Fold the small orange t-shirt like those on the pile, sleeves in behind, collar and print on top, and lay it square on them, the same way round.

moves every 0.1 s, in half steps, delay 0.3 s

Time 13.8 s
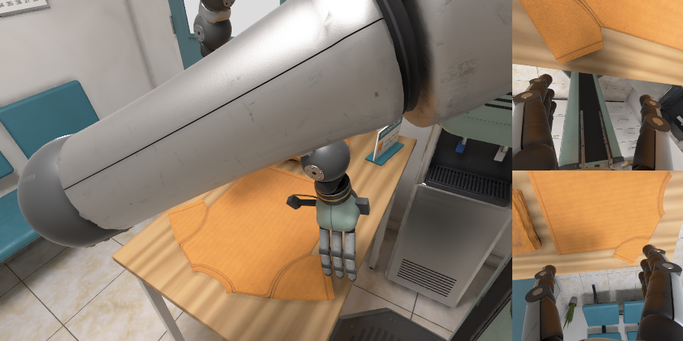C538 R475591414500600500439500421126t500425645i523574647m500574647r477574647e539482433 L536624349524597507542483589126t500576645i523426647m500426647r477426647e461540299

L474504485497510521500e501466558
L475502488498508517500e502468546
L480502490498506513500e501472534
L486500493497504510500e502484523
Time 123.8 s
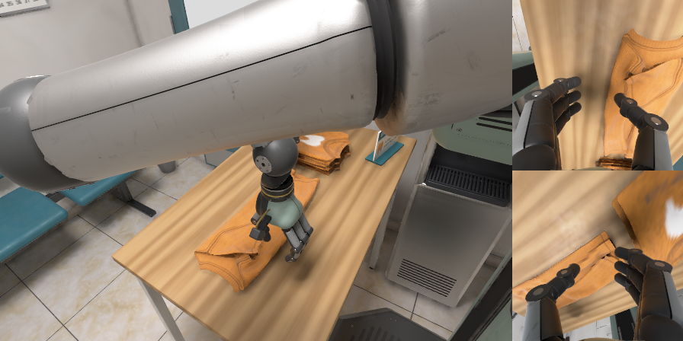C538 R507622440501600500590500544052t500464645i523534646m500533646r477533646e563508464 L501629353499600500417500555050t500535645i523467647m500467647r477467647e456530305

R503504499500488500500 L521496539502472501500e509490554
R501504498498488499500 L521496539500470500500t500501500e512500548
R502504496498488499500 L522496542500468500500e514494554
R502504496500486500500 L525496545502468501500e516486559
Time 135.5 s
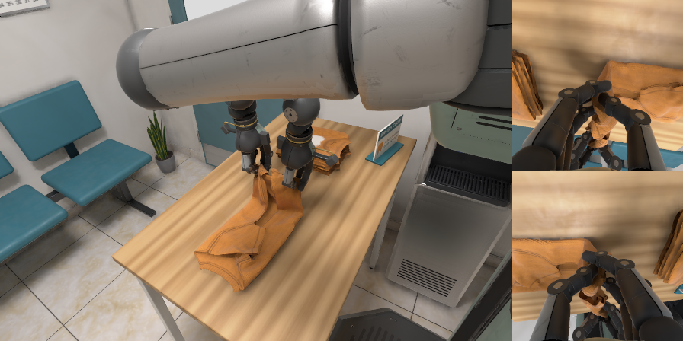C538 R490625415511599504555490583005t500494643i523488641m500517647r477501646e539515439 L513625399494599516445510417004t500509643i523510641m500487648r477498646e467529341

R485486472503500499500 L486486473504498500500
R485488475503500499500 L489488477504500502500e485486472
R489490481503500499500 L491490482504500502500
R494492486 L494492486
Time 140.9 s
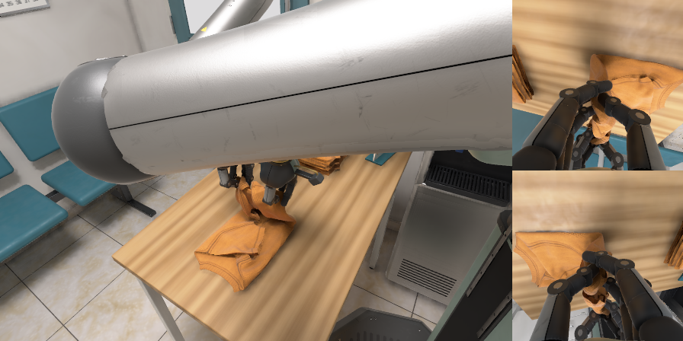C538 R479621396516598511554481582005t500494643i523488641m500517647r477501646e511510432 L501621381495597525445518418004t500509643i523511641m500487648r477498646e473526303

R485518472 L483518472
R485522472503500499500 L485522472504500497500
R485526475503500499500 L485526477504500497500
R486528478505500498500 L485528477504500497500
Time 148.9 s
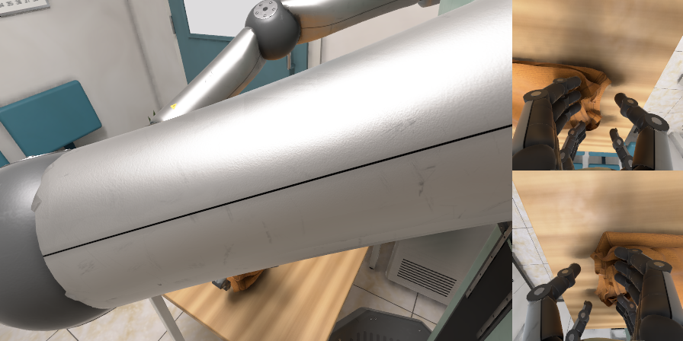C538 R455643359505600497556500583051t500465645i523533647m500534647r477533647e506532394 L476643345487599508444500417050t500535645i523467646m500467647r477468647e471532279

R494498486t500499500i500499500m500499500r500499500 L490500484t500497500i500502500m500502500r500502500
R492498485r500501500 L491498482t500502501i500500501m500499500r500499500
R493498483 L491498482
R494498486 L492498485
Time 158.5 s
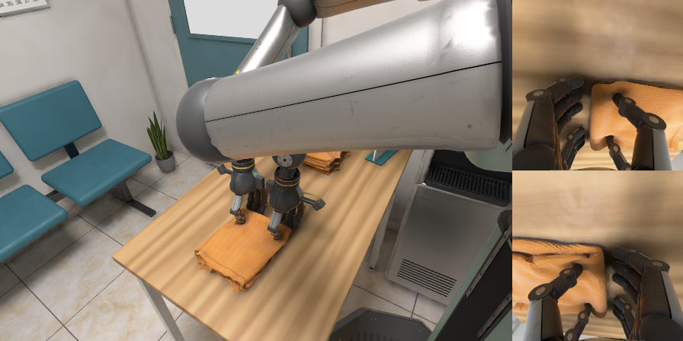C538 R482649397499599488555510583042t500469644i523529646m500529647r477529647e523531447 L504649382491599496445492417043t500532645i523471646m500471647r477471646e487540326

R500504496t500503500i500496500m500495500r500495500 L498502495t500494500i500505500m500505500r500504500
R500504496t500503501i500496500m500495500r500495500 L498504495t500494500i500505500m500505500r500504500
R500504496t500503501i500496500m500495500r500495500 L498504495t500494500i500505500m500505500r500504500
R500504496t500503501i500496500m500495500r500495500 L498502495t500499500i500505500m500505500r500504500
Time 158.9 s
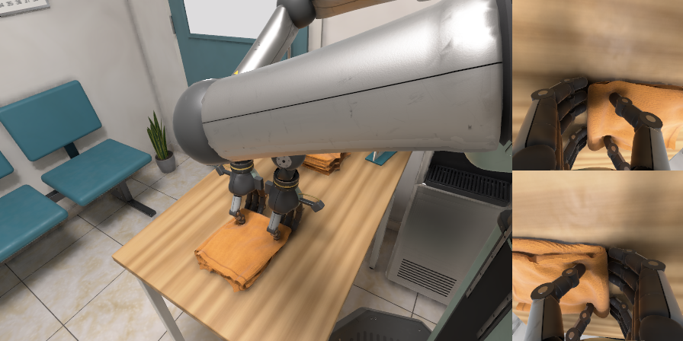C538 R482649396500599488555510583032t500473644i523525646m500523647r477523646e523531446 L503649380490599496445491417032t500526645i523477646m500477647r477477646e486540326

R500504496t500504500i500496500m500495500r500495500 L498502495i500505500m500505500r500504500
R500504496i500496500m500495500r500495500 L498504495i500505500m500505500r500504500
R498504495t500504500i500496500m500495500r500495500 L498504495i500505500m500505500r500504500
R499504493t500503501i500496500m500494500r500495500 L499502493i500505500m500505500r500504500
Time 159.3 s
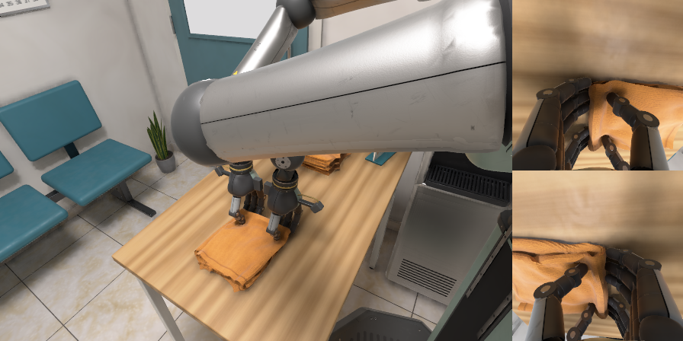C538 R481649395500599488555510583023t500477644i523520646m500517647r477517647e522531445 L503649379490599496445491417023t500522645i523482647m500482647r477481646e486540325

Rt500503501i500496500m500494500r500495500 L497502492i500505500m500506500r500505500
R500504496t500503501i500495500m500493499r500494500 L497504492i500505500m500506500r500505500
R498504495t500504501i500495500m500492499r500494500 L497504492i500506500m500506499r500505500
Rt500505500i500495500m500492499r500493499 Li500506500m500507499r500505500
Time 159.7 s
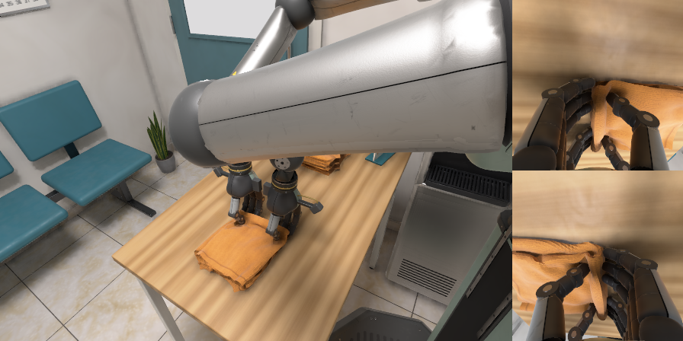C538 R481649394500599489556510583016t500480644i523516646m500513647r477512647e522531444 L502649379490599496445491417018t500522645i523488647m500487647r477485646e485540324

R502504496t500499500i500494500m500492499r500493499 Li500506499m500507499r500505500
Ri500494499m500496498r500493499 Li500506499m500507499r500506500
R501504498i500494499 Li500506499m500507499r500506499
Ri500494500 Lm500507499r500506500
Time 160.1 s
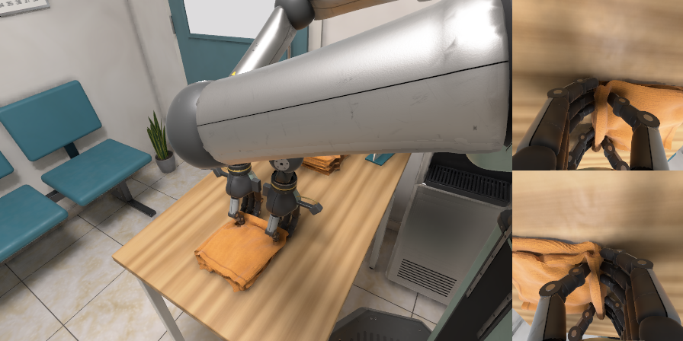C538 R480649394500599489556510583010t500482645i523512647m500510648r477507647e521531444 L502649378490599496444491417013t500522645i523493647m500491647r477490647e485540323

Rt500501500i500495500 Lt500498499i500501499m500503498r500502499
Rt500501500i500494500 Lt500488496i500506497m500508496r500506497
Rt500502499i500498498 Lt500478492i500510495m500512494r500511495
Rt500512496i500493496m500493497r500493497 Lt500474489i500513494m500515493r500513494
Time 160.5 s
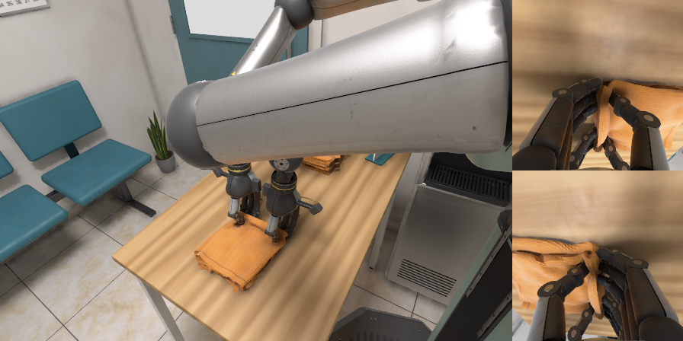C538 R480649394500599489556510583010t500480645i523507647m500508647r477502647e521531444 L502649378490599496445491417011t500524645i523498647m500495648r477495647e485540323

Rt500521491i500489494m500488495r500489494
Rt500525489i500487494m500486494r500487493 Lm500515493
Lt500478490
hold
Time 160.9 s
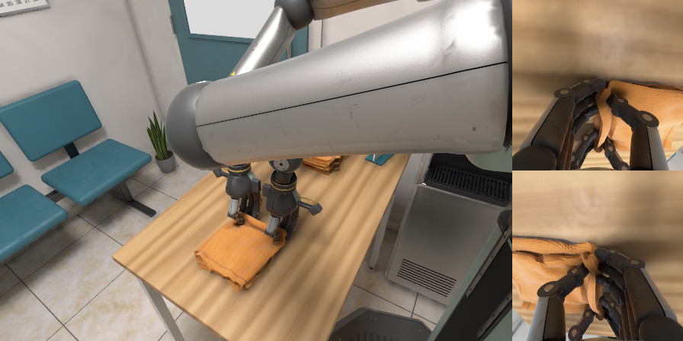C538 R480649394500599489556510583008t500481644i523504646m500507647r477501647e521531444 L502649378490599496445491417006t500519644i523503645m500496647r477500645e485540323

hold
Rm500485493
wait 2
R501500498 L500500496
R501496498 L500496496
R501492498r500490495 L500492496
R499488497503500499500r500490495 L500488496
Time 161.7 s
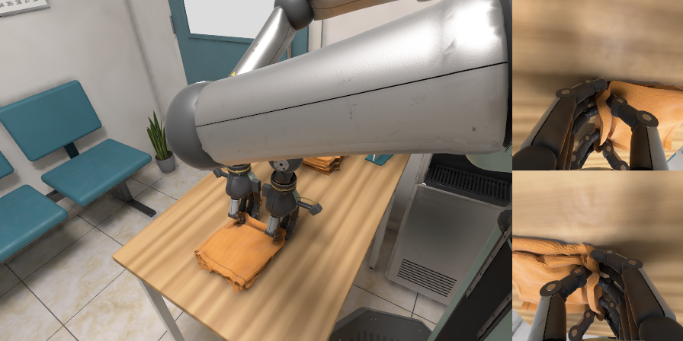C538 R480649394500599489556509583004t500485644i523500644m500507647r477498645e521531444 L502649378490599496444492417005t500518643i523504644m500496647r477500645e485540323

R500482496 L502484496502500501500i500507496
R499478493m500484493 L502480496m500517492r500509495
R498476495503500499500 L500476496
R498472495 L498472495501500498500t500479490
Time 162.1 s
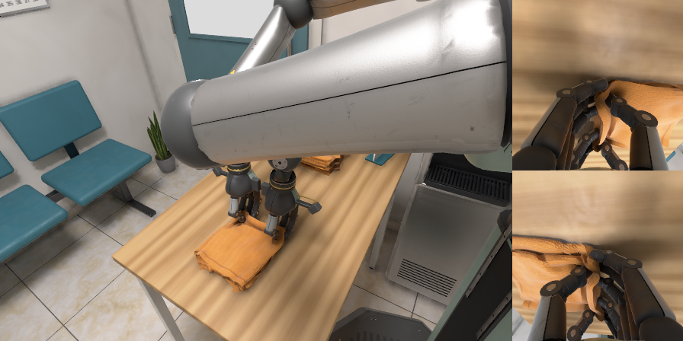C538 R480647394500599490556508583004t500486643i523499644m500508647r477497645e521530444 L501648378491599496444492417004t500517643i523506643m500495647r477501645e484539323

R497468492501500498500 L498468495
R499466493 L499466493503500499500
R497464492503500499500 L497464492
R495460491 L496460489
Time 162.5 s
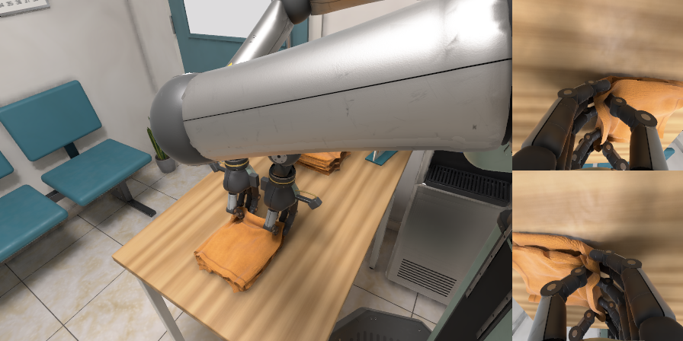C538 R480642393501600491556507583004t500486643i523498644m500508647r477496645e520527444 L501643377491600497444493417004t500517643i523508642m500495648r477501645e482536321

R495456488503500499500 L496456489501500498500e485460490
R496454489 L496454489e485446495
R495452488501500498500 L495452488503500499500e486452491
R496450489501500498500 L495450488e486464482
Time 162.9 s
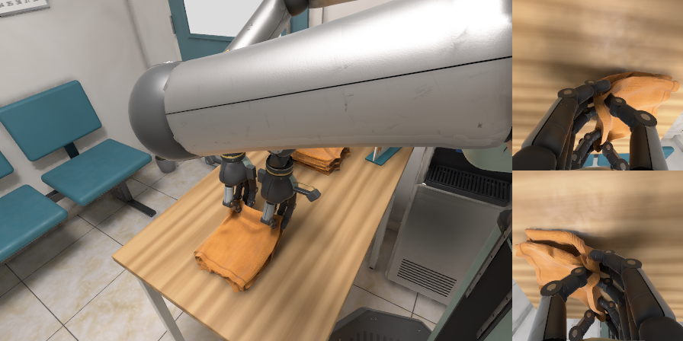C538 R479634391501600492556506583004t500486643i523498644m500508647r477496645e519523443 L500635376491600499444494417004t500516643i523508642m500495648r477501645e479532318

R496448489503500499500 L496450489e488466483
R496448489503500499500 L496448489501500498500e491460487
R497448492 L499448493e493446492
R496448494501500498500 L498450495e495446496
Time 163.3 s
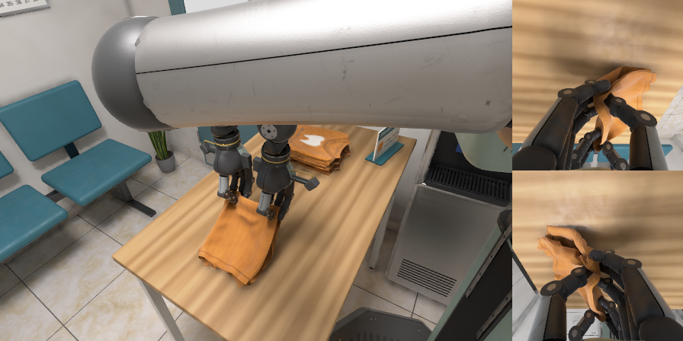C538 R477624389502600493556504583004t500486643i523498644m500508647r477496645e518517443 L499625374492600500444496417004t500516643i523508642m500495648r477501645e476522315

R500450496 L498450495501500498500
R495448496503500499500 L498448495e494456484
R498450495 L499450493e501444494
R498450495e497464492 L499452493e502448492
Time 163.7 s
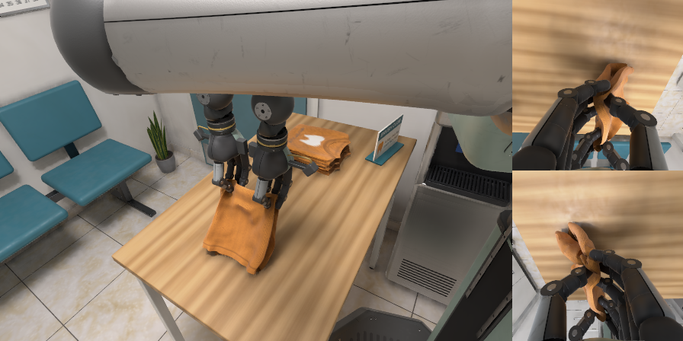C538 R477613388503600494556503583004t500486643i523498644m500508647r477496645e517510442 L498614372493600501444497417004t500516643i523508642m500495648r477501645e474511313

R498452495501500498500e497450488 L500454496e499462488
R500454496e497456488 L500454496503500499500e503462488
R500456496e500468491 L500456496e507446490
R500456496e502466492 L500458496e507452490
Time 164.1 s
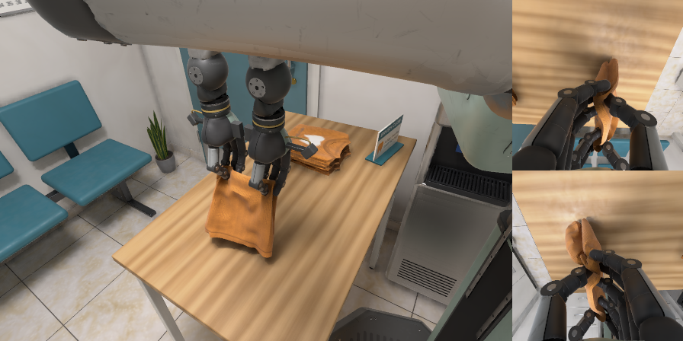C538 R476602387504600495556502583004t500486643i523498644m500508647r477496644e517503442 L497603372494600502444498417004t500516643i523508642m500495648r477501645e474500311

R501460498503500499500e502460487 L501460498e504470491
R501462498e502464487 L501462498e500480487
R499466497e502474492 L500466496e502482487
R499468497 L500470496501498498500e502482487
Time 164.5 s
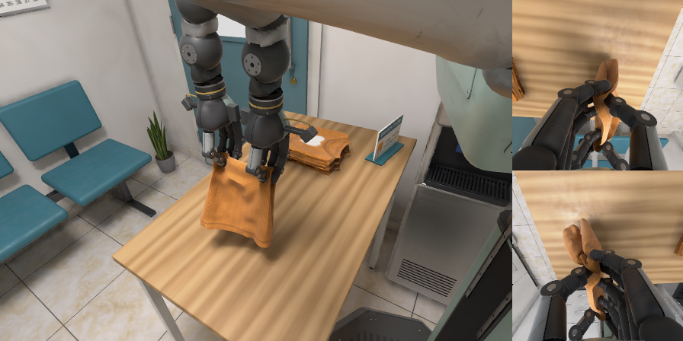C538 R475592386504600496556501583004t500486643i523498644m500508647r477496644e517494440 L497593371494600503444499417004t500516643i523508642m500495648r477501645e475490309

R501472498 L501472498
R501476498e502478492 L503476499500500500500
R503482499e503476490 L503480499
R503484499e503480490 L503484499
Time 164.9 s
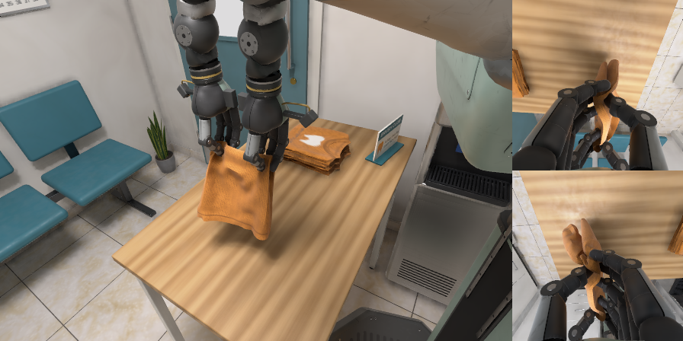C538 R475585386505600497556500583004t500486643i523498644m500508647r477496644e518487439 L496586371495600503444500417004t500516643i523508642m500495648r477501645e476485306

R503490499 L501490498
R501494498
hold
hold
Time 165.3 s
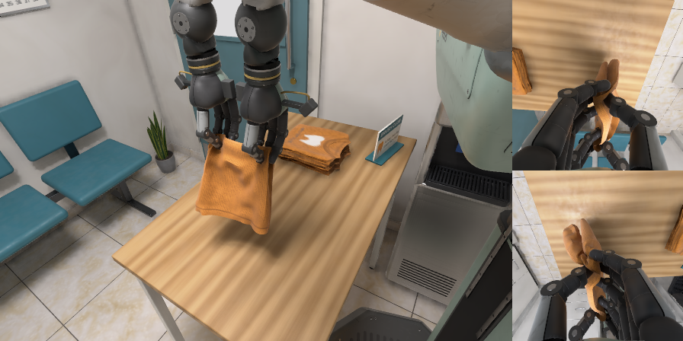C538 R475581386505600497556500583004t500486643i523498644m500508647r477496644e520482438 L496581371495600503444500417004t500516643i523508642m500495648r477501645e476483305

hold
hold
hold
L504498497
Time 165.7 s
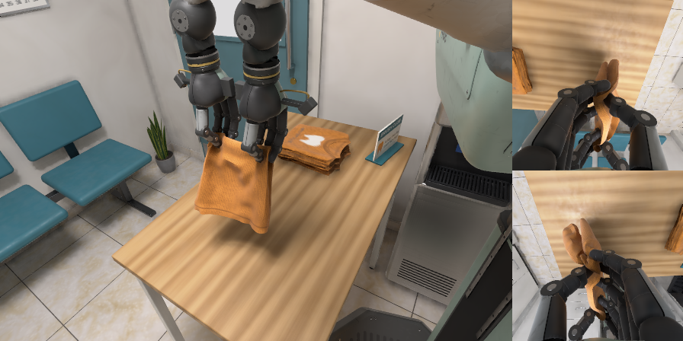C538 R475580386505600497556500583004t500486643i523498644m500508647r477496644e520482437 L496581371495600503444500417004t500516643i523508642m500495648r477501645e476482305

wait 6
B501499495
B502496484
B504492471
B506489459
B508487449
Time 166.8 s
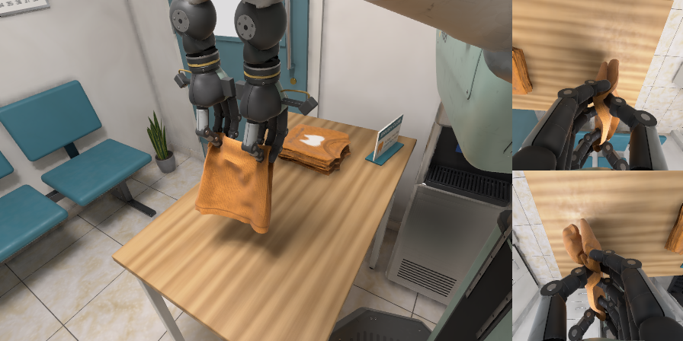C538 R475580386505600497556500583004t500486643i523498644m500508647r477496644e520482438 L496581371495600504444500417004t500516643i523508642m500495648r477501645e476482306

B509485440
B510482432
R505498498500500500500i500493496 B510481428
B510481427
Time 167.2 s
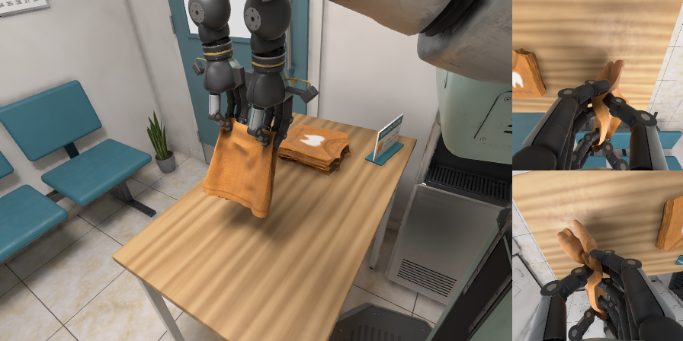C538 R481580405505600497565500576004t500486643i523498644m500508647r477496644e532482450 L500581387495600504435500424004t500516643i523508642m500495648r477501645e473482324

Rt500520490 B510481426
B510482429
B509483434
B508485442
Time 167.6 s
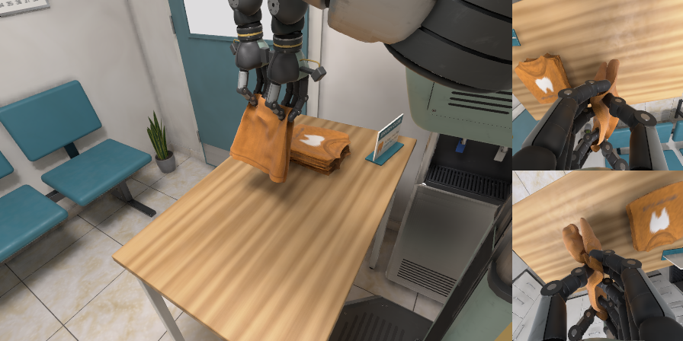C538 R498581436504600495580500560004t500486643i523498644m500508647r477496644e557482469 L513581414496600505420500440004t500516643i523509642m500494648r477501645e472482359

Li500503499 B507487451
B506490462
Ri500493497 Lr500509496 B504494474
B502497488
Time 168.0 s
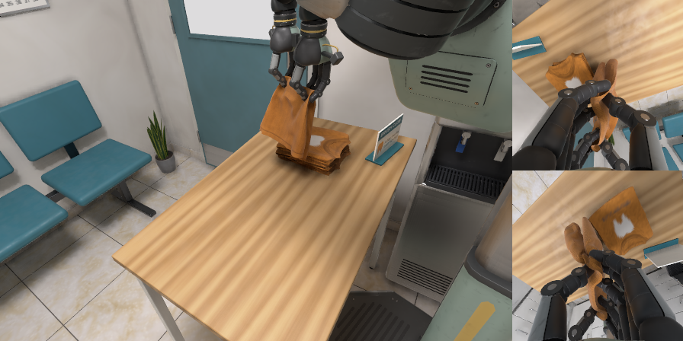C538 R519581461503600495591500542004t500487643i523497644m500508647r477496644e584482482 L529581437497600505409500458003t500515643i523509642m500494648r477501645e478482390

hold
Lr500509495
hold
R502498501
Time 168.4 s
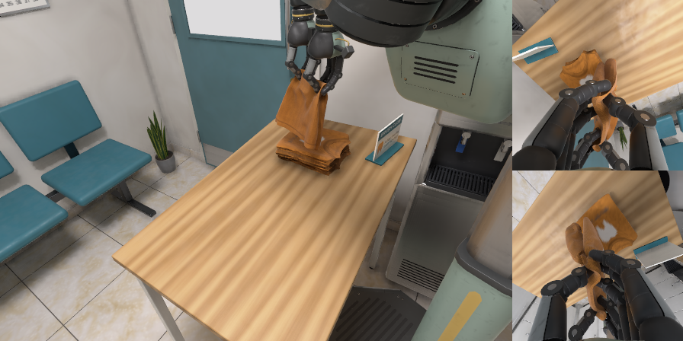C538 R529581470502600494594500535003t500487643i523497644m500508647r477495644e595482485 L538581445497600506406500465003t500515643i523509642m500494648r477502645e482482403

hold
hold
hold
hold
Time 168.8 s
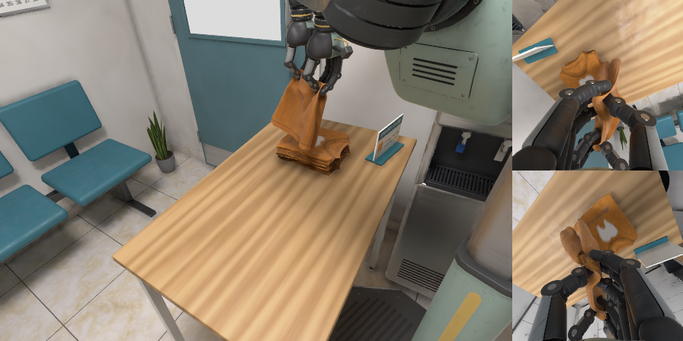C538 R529580469502600495594500535003t500487643i523497644m500508647r477495644e595482485 L537581444498600506406500465003t500515643i523510642m500494648r477502645e482482403

hold
hold
hold
hold
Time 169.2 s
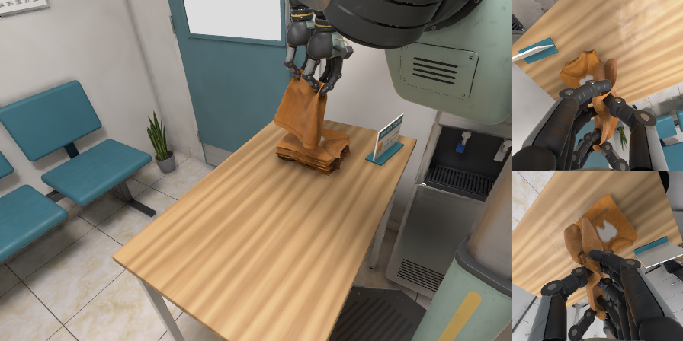C538 R529581470502600495594500535003t500487643i523497644m500508647r477495644e595482485 L537581445498600506406500465003t500515643i523510642m500494648r477502645e482482403

hold
hold
hold
hold
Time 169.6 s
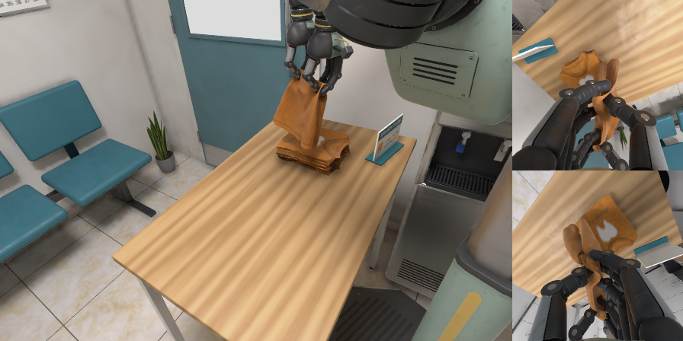C538 R529580470502600495594500535003t500487643i523497644m500508647r477495644e595482485 L537581445498600506406500465003t500515643i523510642m500494648r477502645e482482403

hold
hold
hold
hold
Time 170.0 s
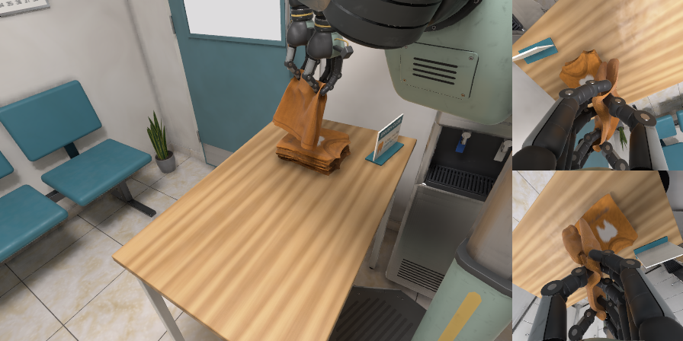C538 R529580469502600495594500535003t500487643i523497644m500508647r477495644e595482485 L537581445498600506406500465003t500515643i523510642m500494648r477502645e482482403

hold
hold
hold
hold
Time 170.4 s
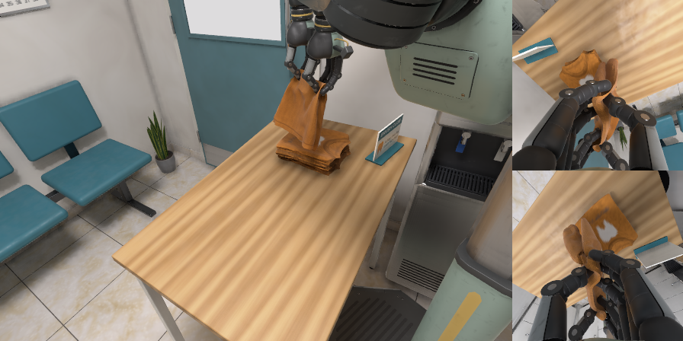C538 R529580469502600495594500535003t500487643i523497644m500508647r477495644e595482485 L537581445498600506406500465003t500515643i523510642m500494648r477502645e482482403

hold
R504498497500502500500 L502498496500502500500
R508498497500504500500 L504498495500504500500
R512498497500508500500 L506498496500508500500
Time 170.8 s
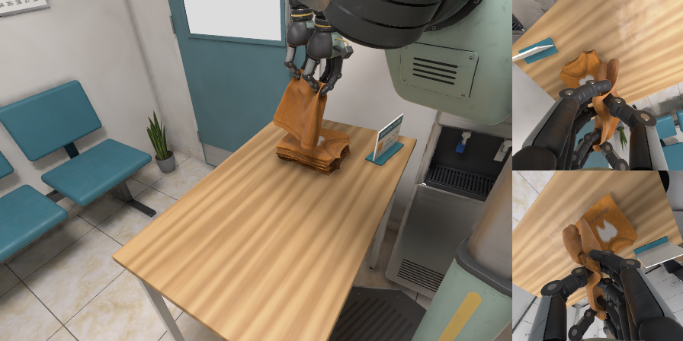C538 R529580469502600495594500535003t500487643i523497644m500508647r477495644e595482485 L537581445498600506406500465003t500515643i523510642m500494648r477502645e482482403

R515498496500510500500 L509498495500510500500
R520498496500514500500 L510498494500512500500m500519491
R524498496500516500500 L511498492500516500500
R526498497500518500500 L512498493500518500500
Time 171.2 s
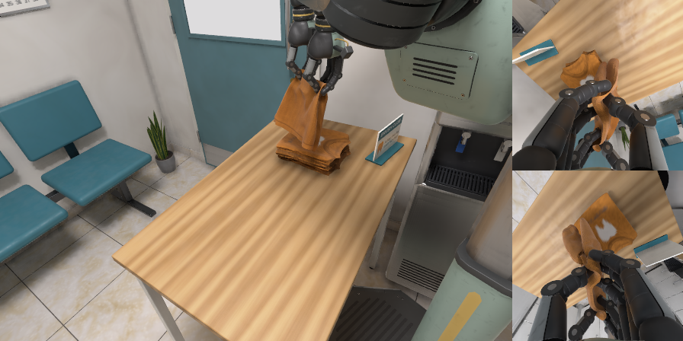C538 R530580469502600494595500532003t500487643i523497644m500508647r477495644e596482486 L538581444498600506405500468003t500515643i523510642m500494648r477502645e483482403

R529498496500520500500 L512498493500518500500
R531498495500520500500 L512498493500520500500
R532498493500522500500t500520490 L515498492500522500500
R534496494500524500500 L515498492502524501500
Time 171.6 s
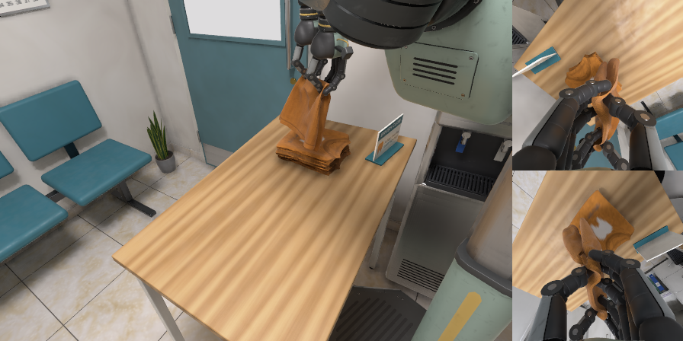C538 R535580469502600494598500521003t500487643i523497644m500508647r477495644e601483488 L540581444499600506402500479003t500515643i523510642m500494648r477502645e483482404

R537496493500524500500 L515496492502524501500
R537498492500524500500 L515496492500524500500
R539498492500526500500m500483492 L515498492500526500500
R537498492500526500500i500493496 L514498494501526498500
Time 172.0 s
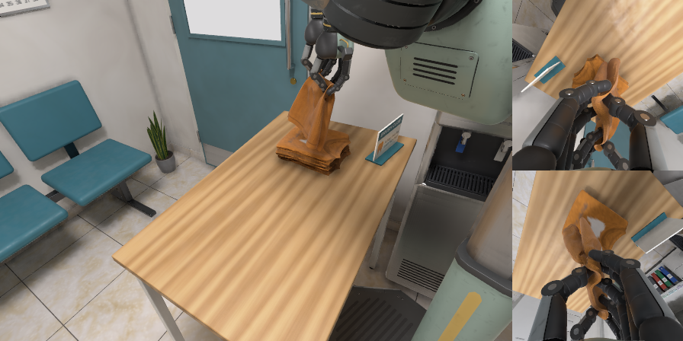C538 R542580468500600494600500504003t500487643i523497644m500508647r477495644e608484490 L543581442500600506400500496003t500515643i523510642m500494648r477502645e485481404

R537496492500524500500 L513498495501524498500
R536496491500524500500 L513498495500524500500e510490503
R536498491500524500500 L516496494500524500500t500481491
R537498489501524498500 L516496494500524500500
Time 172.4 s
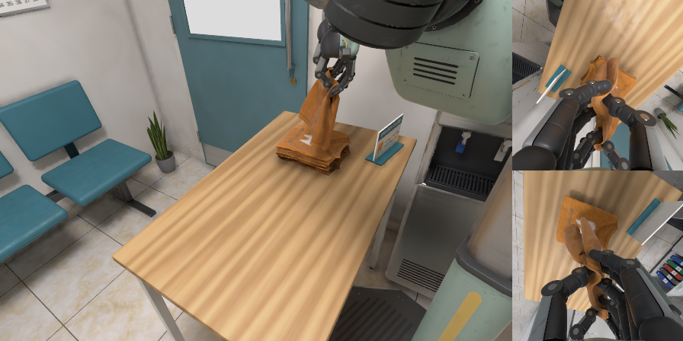C538 R550580467499600494599500485003t500487643i523496644m500508647r477494644e617485492 L546581442501600506401500515003t500515643i523510642m500494648r477502645e486481405

R535498488501524498500 L513498495500522500500
R529498490500522500500e527498500 L511498496500520500500
R527498491500520500500e526488497 L511498496500520500500
R527496491500518500500e523482494 L511498496502518501500
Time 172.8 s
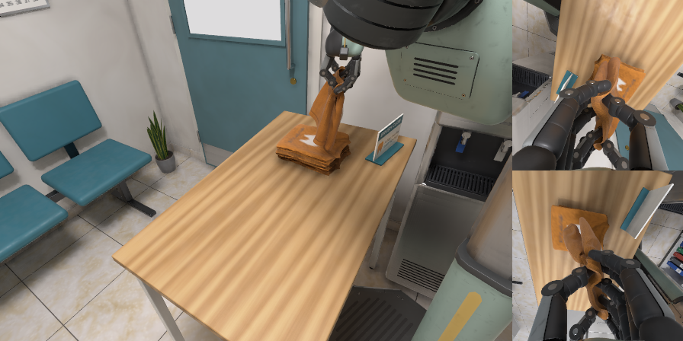C538 R558580466498600495594500467003t500487643i523496644m500508647r477494644e625486493 L550580441502600506406500533003t500514643i523510642m500494648r477502645e488479406

R525496490500516500500e521486494 L511498496502516501500
R520496492500514500500e517494497 L509498495500514500500
R515498492500512500500 L506498496500512500500
R510498494500508500500 L504498497501508498500
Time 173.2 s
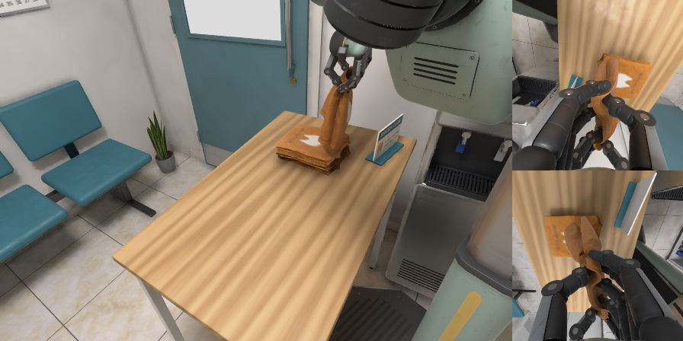C538 R565580464497600495588500453003t500488643i523496644m500508647r477494643e631484492 L552580441503600505412500547003t500514643i523510642m500494648r477502645e490478407

R507498495500506500500 L503498499501504498500
L501498498500502500500
R502498496 L500498496
hold
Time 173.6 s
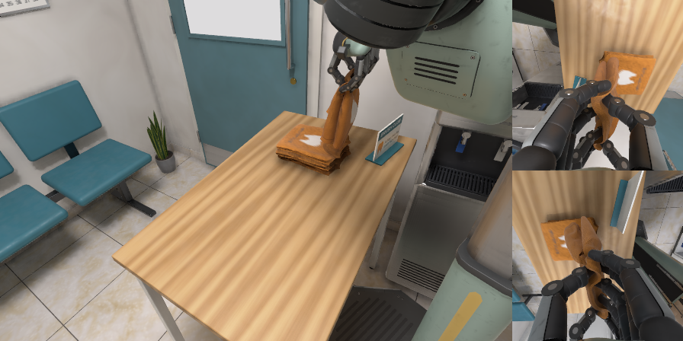C538 R568580463496600495584501446003t500488643i523496644m500508647r477494643e634483492 L554580441504600505416500555003t500514643i523510642m500494648r477502645e491478407

hold
hold
R499498497
hold
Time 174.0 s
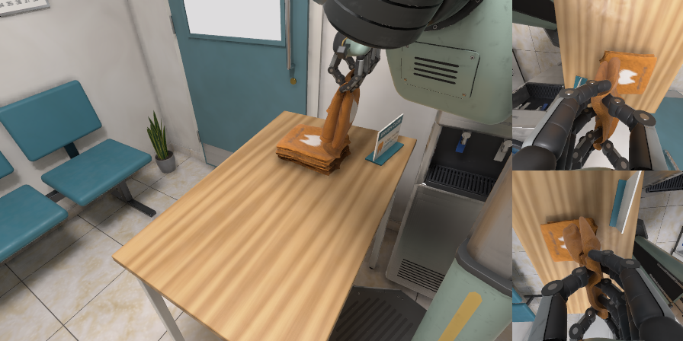C538 R569580463496600495583501444003t500488643i523496644m500508647r477493643e635483492 L554580441504600505417500555003t500514643i523510642m500494648r477502645e492478407

hold
hold
hold
hold
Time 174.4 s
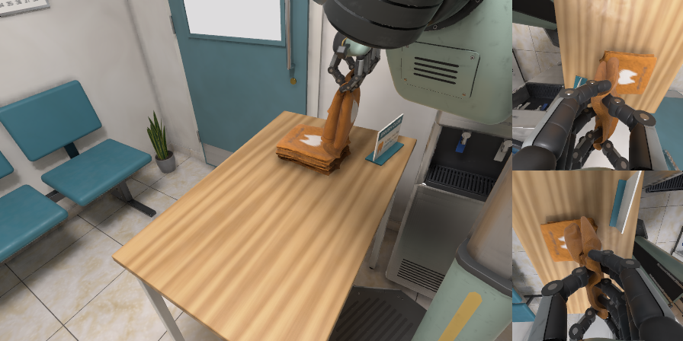C538 R569580463496600495583500444003t500488643i523496644m500508647r477493643e635483492 L554580441504600505417500555003t500514643i523510642m500494648r477502645e492478407

hold
hold
hold
hold
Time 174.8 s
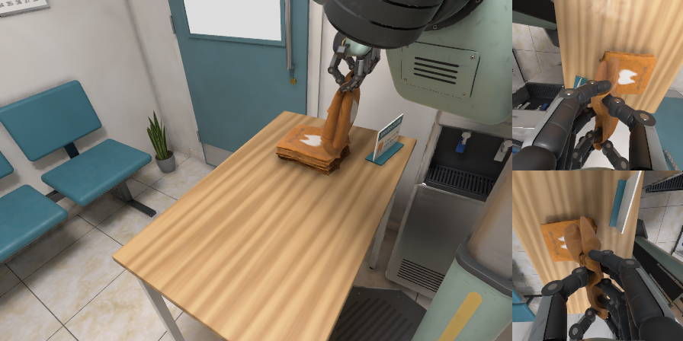C538 R569580463496600495583500444003t500488643i523496644m500508647r477493643e635483492 L554580441504600505417500555003t500514643i523510642m500494648r477502645e492478407

hold
hold
Re495482493
Re490456484
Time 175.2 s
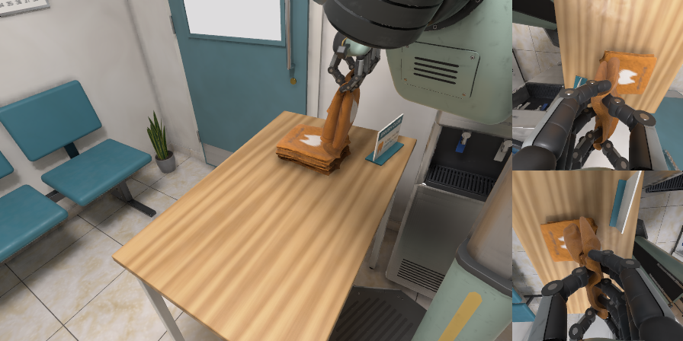C538 R569580463496600495583500444003t500488643i523496644m500508647r477493643e635483492 L554580441504600505417500555003t500514643i523510642m500494648r477502645e492478407

Re486444478
Re485444477
Re482446473
Re479446470
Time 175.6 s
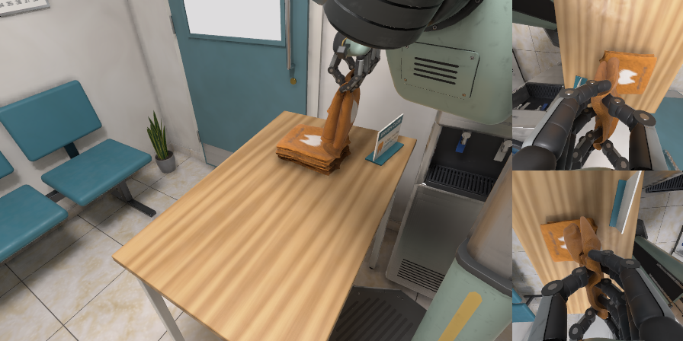C538 R569580463496600495583500444003t500488643i523496644m500508647r477493643e634479490 L554580441504600505417500555003t500514643i523510642m500494648r477502645e492478407

R501498498e476448468
R501498498500500500500e479458474
Re488480488
hold
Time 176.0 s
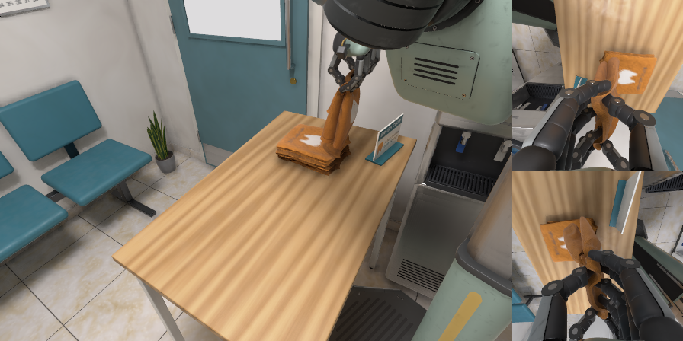C538 R569580463496600495583500445003t500488643i523496644m500508647r477493643e630466484 L554580441504600505417500555003t500514643i523510642m500494648r477502645e492478407

hold
hold
hold
hold
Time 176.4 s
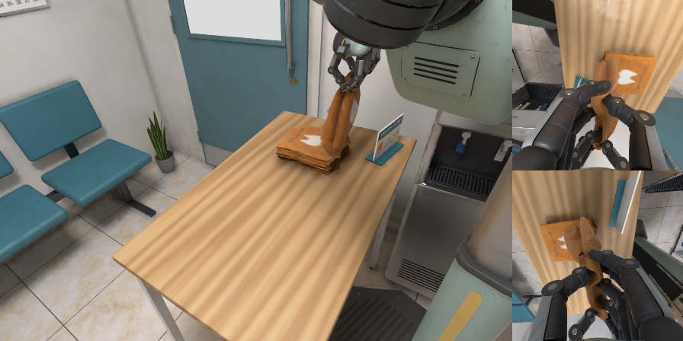C538 R569580463496600495583500445003t500488643i523496644m500508647r477493643e628460481 L554580441504600505417500555003t500514643i523510642m500494648r477502645e492478408

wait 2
R505500494497502496500 L504500493499500497500
R509502491496502494500e497514510 L510504489496502494500
R511504487495500491500e496522513 L511506487495502493500
R513506486495502491500e494522513 L511508487495502491500
